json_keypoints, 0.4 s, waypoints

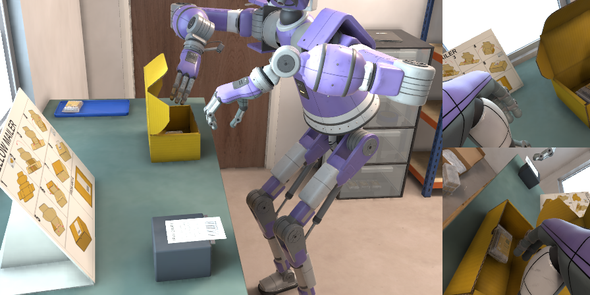R 444 -65 949, 31 -15 -94, 44 90 0, 69, tips 15 6 124, 21 89 125, 4 91 125, -13 90 121. L 465 268 994, 11 -22 -97, -93 32 -18, 35, tips 15 -22 124, 21 -71 125, 4 -72 125, -13 -72 122. Base. Camera 989 1301 1480, -40 -80 -44, -90 44 2
{"right": {"points": [407.3, -47.6, 1061.3, 425.0, -105.1, 948.4, 464.0, -25.4, 948.8], "thumb": [14.7, 6.3, 123.8], "index": [21.2, 89.2, 125.2], "middle": [4.1, 90.7, 125.0], "ring": [-12.6, 90.1, 121.4]}, "left": {"points": [452.3, 295.0, 1110.5, 439.7, 277.2, 989.4, 490.5, 259.8, 999.0], "thumb": [14.9, -22.2, 124.1], "index": [20.7, -71.4, 125.1], "middle": [3.8, -72.0, 125.3], "ring": [-12.9, -72.4, 121.5]}, "base": [0.0, 0.0, 0.000]}

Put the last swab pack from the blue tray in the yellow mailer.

{"right": {"points": [426.4, -196.7, 1066.0, 416.9, -255.5, 953.1, 485.9, -202.7, 953.2], "thumb": [14.7, 5.8, 123.8], "index": [21.2, 87.4, 125.2], "middle": [4.1, 87.9, 125.0], "ring": [-12.6, 87.8, 121.4]}, "left": {"points": [452.4, 294.4, 1110.5, 439.7, 276.8, 989.4, 490.6, 259.4, 998.9], "thumb": [15.0, -22.7, 124.0], "middle": [3.8, -71.6, 125.3]}, "base": [0.0, 0.3, 0.000]}
